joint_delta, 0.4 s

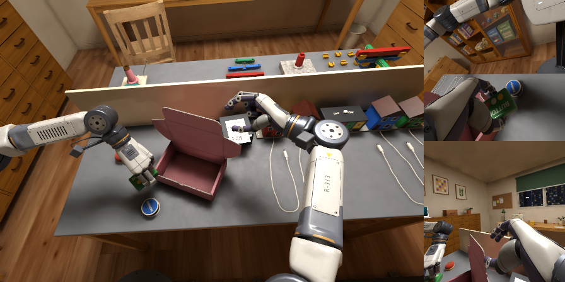R joints 112 43 -121 45 17 74 133, 672 -265 293, -12 85 -52, 70 44 56, 42, tips 15 18 124, 24 75 126, 6 75 125, -10 40 66, -22 39 60. L joints 101 24 -94 82 133 -72 -63, 509 -8 102, 0 -1 -100, 44 90 -1, 50, tips 15 -15 124, 24 -79 126, 7 -79 125, -10 -42 56, -22 -42 51. Torso joints 525. Base. Camera 335 -335 696, 51 21 -83, 30 -95 -5

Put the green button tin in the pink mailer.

R498501500502500499498499t500500500i500501500m500500500r500500499l500500500 L499362480326481565610485t501478496i498512499m500512497r500498499l501501501 T502
